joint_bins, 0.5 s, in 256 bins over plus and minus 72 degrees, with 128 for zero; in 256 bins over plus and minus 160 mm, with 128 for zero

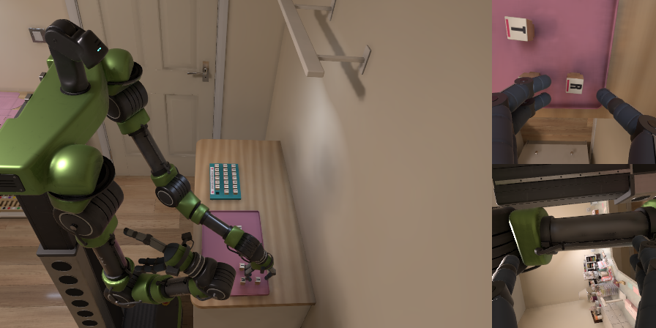R joints 17 0 129 0 108 0, 176 -251 581, -95 29 -11, 10 -3 -99, 126, tips 0 -75 146, 12 74 147, -12 74 147. L joints -32 23 55 155 45 40, 580 -54 63, -1 1 -100, 100 -8 -1, 53, tips 0 35 146, 12 -34 146, -12 -34 146. Torso joints 785. Base. Camera 348 -781 1410, 12 71 -69, 99 -7 10

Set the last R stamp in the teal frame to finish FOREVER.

128 128 128 128 128 128 255 128 128 128 128 128 128 128 128 128 129 132 115 127 119 131 49 128 116 128 128 140 128 128 140 128 128 128 128 128
